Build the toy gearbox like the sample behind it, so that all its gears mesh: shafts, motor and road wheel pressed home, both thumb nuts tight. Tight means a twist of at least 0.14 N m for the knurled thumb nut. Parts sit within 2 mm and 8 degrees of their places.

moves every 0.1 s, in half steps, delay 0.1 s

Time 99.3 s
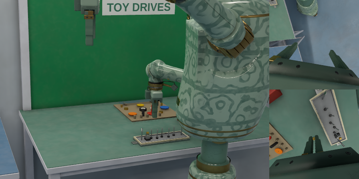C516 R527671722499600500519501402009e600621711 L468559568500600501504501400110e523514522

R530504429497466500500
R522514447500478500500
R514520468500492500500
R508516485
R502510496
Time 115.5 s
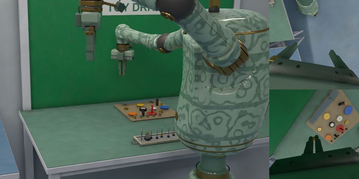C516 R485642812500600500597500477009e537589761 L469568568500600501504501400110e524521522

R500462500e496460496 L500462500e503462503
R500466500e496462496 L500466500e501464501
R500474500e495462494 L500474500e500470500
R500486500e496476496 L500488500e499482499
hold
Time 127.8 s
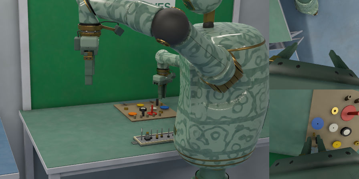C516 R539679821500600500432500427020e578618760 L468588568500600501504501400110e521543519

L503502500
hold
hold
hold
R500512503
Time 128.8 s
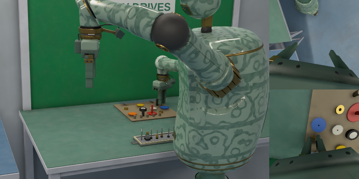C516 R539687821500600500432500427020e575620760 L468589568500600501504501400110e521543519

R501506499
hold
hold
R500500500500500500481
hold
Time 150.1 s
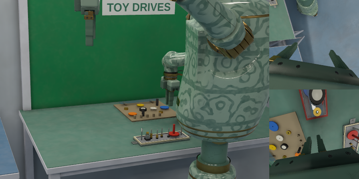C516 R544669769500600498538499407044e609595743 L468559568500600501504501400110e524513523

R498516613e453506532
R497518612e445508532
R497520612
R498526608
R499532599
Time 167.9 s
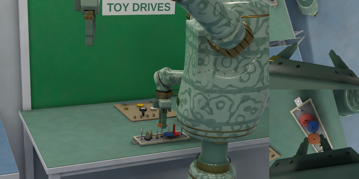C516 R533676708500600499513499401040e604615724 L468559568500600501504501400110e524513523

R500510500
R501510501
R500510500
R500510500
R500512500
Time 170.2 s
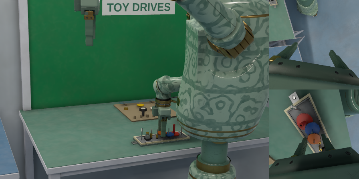C516 R533683708500600499513499401050e603615723 L468559568500600501504501400110e524513523

R496446517500486500500
R493432536500474500500
R489430562500470500500e492466565
R485436581500468500500e487456572
R482444593500468500500e486450573
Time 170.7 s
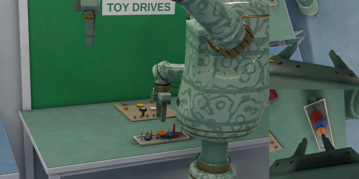C516 R530666720499600499534500406050e601608737 L468559568500600501504501400110e524513523

R482450598500468500500e486450565
R481458601501468499500e486456553
R480462602501468499500e484462542
R481464604500468500500e483466535
R481466604500468500500e482474530
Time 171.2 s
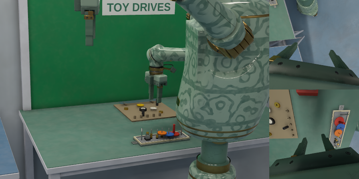C516 R524655748499600499561500421050e597596750 L468559568500600501504501400110e524513523

R481470604500468500500e476480527
R480472605501468499500e471484524
R480474608503470500500
R481476607501470501500
R481478607501468501500
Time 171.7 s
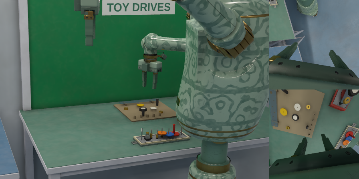C516 R519647776499600498581500442050e589591757 L468559568500600501504501400110e524513523

R480478608503468500500
R480480608503468500500
R480484608501468499500e432480524
R480490605501468499500e424480521
R482496598503470500500
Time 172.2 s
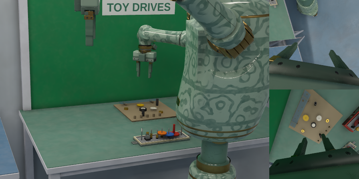C516 R512643805499600498595500469050e571585764 L468559568500600501504501400110e524513523

R488504576503482500500
R494510549
R498512524
R501512507
R501506501503500500500
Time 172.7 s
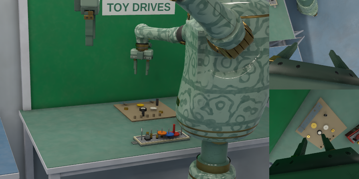C516 R510645817499600498597500476050e560582765 L468559568500600501504501400110e524513523

hold
hold
hold
R500504500 L500504500
R500514500e499512499 L500514500e499514499
R500526500e500526500 L500526500e497528497
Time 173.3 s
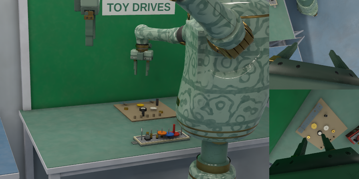C516 R510646817499600499597501476050e560584765 L468560568500600501504501400110e524514523

R501538499e500538500 L500538500e496540496
R500548500e496542498 L500548500e495544494
R500546500e497540500 L500546500e496542496
R500542500e499540501 L500542497e496542496
R500540500e499540501 L501540499e496542496
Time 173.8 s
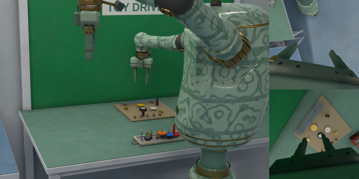C516 R510657817499600499597501476050e559594764 L468571568500600501504501400110e523526521

R501538499e500538500 L500538500e496540498
R500536500e500538500 L500536500e496538498
R500538500e499538501 L500538500e494538497
R501536499e499538501 L501536499e494538497
R500534500e500536500 L501534499e496536498
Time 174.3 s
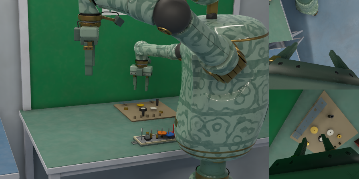C516 R510668817499600499597500476050e559605764 L468582568500600501504501400110e521536520

R500536500e499538501 L501536499e494538497
R500536500e499538501 L500536500e494538497
R501536499e500538500 L501536501e494536497
R501532499e500536500 L503532500e497534497
R500522500e501532501 L504522499e499530499
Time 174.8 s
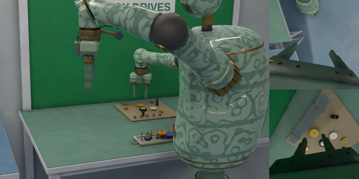C516 R510678817499600499597501476050e560615764 L468592568500600501504501400110e520546519

R500510500e503522503 Le500518500
hold
hold
hold
hold
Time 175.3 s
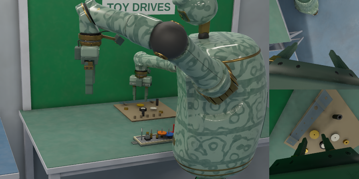C516 R510680817499600499597501476050e560618765 L468594568500600501504501400110e521548519

R503512500
R504522502
R504530502
R500534500
R500526500
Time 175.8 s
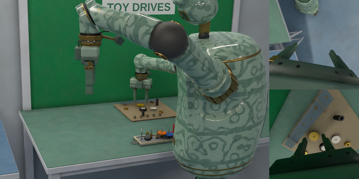C516 R511685817499600499597501476050e558620764 L468594568500600501504501400110e521548519

R500514500
hold
hold
R500500500500500500460
R500500500500500500460
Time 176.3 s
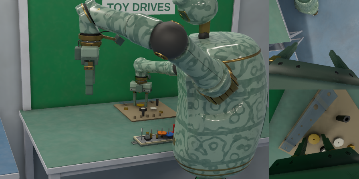C516 R510688817499600499597501476050e558621763 L468594568500600501504501400110e521548519

R501500499500500500460
hold
hold
hold
R500496500 L501496501
R500486500e500486500 L503486500e504486502
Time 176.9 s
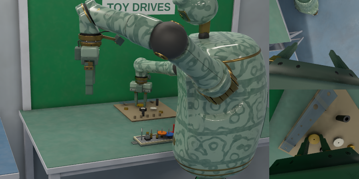C516 R511688817499600499597501476036e558621763 L468594568500600501504501400110e521548519

R500472500e500472500 L503470500e507472502
R501458501e503460500 L504458499e507460505
R503450500e504458502 L503450497e508456506
R501450499500500500500e506458500 L501452499e508456506
R500458500e503460500 L500458500e505458506
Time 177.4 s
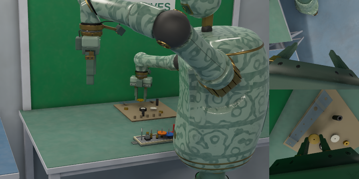C516 R510678817499600499597501476036e559611764 L469584568500600501504501400110e523538520

R500464500e499462499 L500464500e504462504
R500462500e499462499 L500464500e504462502
R501460499e501460499 L500460500e506460503
R501460499e501460499 L500460500e504460504
R500460500e499462499 L500460500e503460503
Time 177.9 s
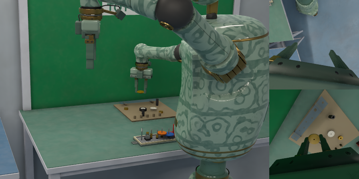C516 R511667817499600499597501476036e559600764 L469573568500600501504501400110e524527522

R500460500e499460499 L499460499e504460502
R501460499e499460499 L499460499e504460502
R500456500e499458499 L500458500e503458503
R500460500e497458500 L500460500e503460503
R503468500e494464497 L500470500e501464501
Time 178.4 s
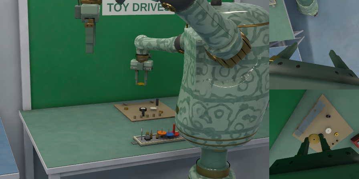C516 R510656817499600499597501476036e558589763 L468562568500600501504501400110e524516523

R501482499e493476495 L500484500e499476499
Re497490500
hold
hold
hold
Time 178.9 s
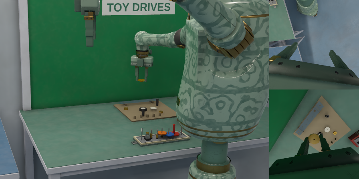C516 R510653817499600499597501476036e557586763 L468559568500600501504501400110e524513523

hold
R502490493
R502482482
R505484452500506500500
R510490423500514500500
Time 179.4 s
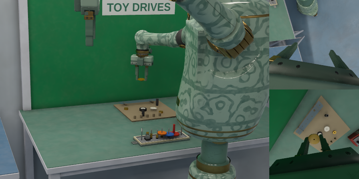C516 R511651814499600500597501476036e564586763 L468559568500600501504501400110e524513523

R514496403499516499500
R516500393497516500500
R515504389497518500500
R515506389497518500500e555518477
R516508390497516500500e546518477
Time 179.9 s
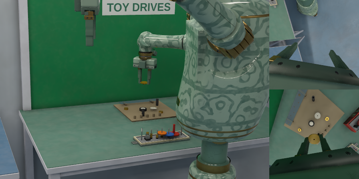C516 R515651787499600501592501461036e583590759 L468559568500600501504501400110e524513523

R516510390497516500500e541514479
R515512389497518500500
R513514390497518500500
R513514390497516500500
R515514392500516500500e513514485
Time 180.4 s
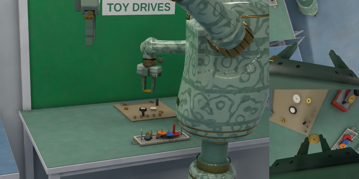C516 R519653758500600500585500447036e592592755 L468559568500600501504501400110e524513523

R513516393500518500500e511518485
R513518393499518501500e502520485
R513520393497516500500e496526484
R513522393497516500500e491534478
R514528394500516500500e490542471
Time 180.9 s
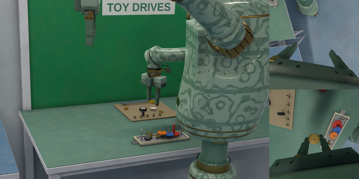C516 R524658730500600500576500435036e592599750 L468559568500600501504501400110e524513523

R514532397500516500500e492550459
R511540406499516501500e497556446
R511548420499516501500e503554441
R508546449e505538455
R505538476e505518473
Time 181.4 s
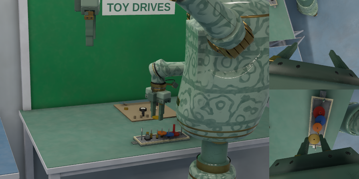C516 R527669705500600500565500424036e592612737 L468559568500600501504501400110e524513523

R502524493
R500514500
R500506500500502500500
R500500500
hold
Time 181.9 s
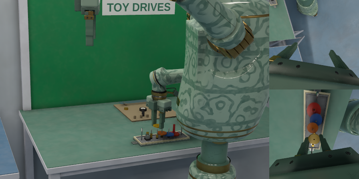C516 R527674703499600500565500424036e592613736 L468559568500600501504501400110e524513523

hold
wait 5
R500502500
R500506500
R501510499
R501510499
